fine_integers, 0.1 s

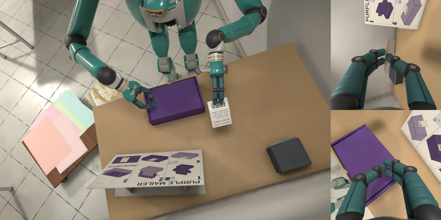R 540 -74 152, 28 60 -75, 91 -41 1, 0, tips 0 -6 145, 12 3 146, -12 3 146. L 581 202 232, 94 -4 -34, -34 -6 -94, 0, tips 0 7 145, 12 -7 146, -12 -7 146. Base. Camera 877 138 1022, -32 -16 -93, 2 98 -18
54036,-7380,15236,-22056,-14240,-8451,0,0,-605,14477,1152,280,14628,-1151,295,14590,58118,20190,23221,-14967,14513,-11027,0,0,706,14479,1152,-741,14620,-1152,-711,14625,0,0,0

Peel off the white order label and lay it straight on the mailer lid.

54020,-7382,15165,-22055,-14231,-8441,0,0,-427,14402,1152,112,14566,-1151,154,14533,55385,15555,22488,-14859,14528,-11092,0,0,411,14337,1151,-509,14515,-1152,-473,14522,1,-17,2
